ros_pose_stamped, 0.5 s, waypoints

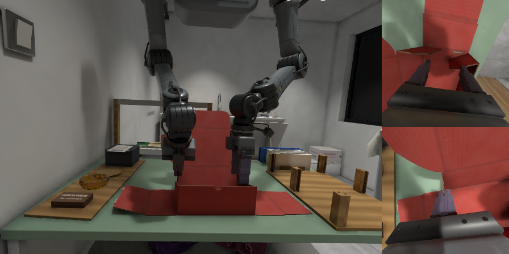R 215 -122 879, -51 1 -86, 1 100 0, 3. L 264 64 887, 3 0 -100, 100 -3 3, 71. Base. Camera 833 -132 1100, -99 7 -12, 7 100 4
right_pose: {position: {x: 0.2154, y: -0.1221, z: 0.8794}, orientation: {x: -0.004, y: -0.964, z: -0.002, w: 0.266}}
right_gripper: {position: 0.0029}
left_pose: {position: {x: 0.2637, y: 0.0644, z: 0.8873}, orientation: {x: 0.717, y: 0.697, z: 0.008, w: 0.010}}
left_gripper: {position: 0.0712}
base: {forward: 0.0000, left: 0.0000, turn_left: 0.000}

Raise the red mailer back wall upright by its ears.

right_pose: {position: {x: 0.2459, y: -0.1230, z: 0.8589}, orientation: {x: -0.004, y: -0.968, z: 0.000, w: 0.250}}
right_gripper: {position: 0.0000}
left_pose: {position: {x: 0.2664, y: 0.0691, z: 0.8886}, orientation: {x: 0.712, y: 0.701, z: -0.032, w: -0.035}}
left_gripper: {position: 0.0716}
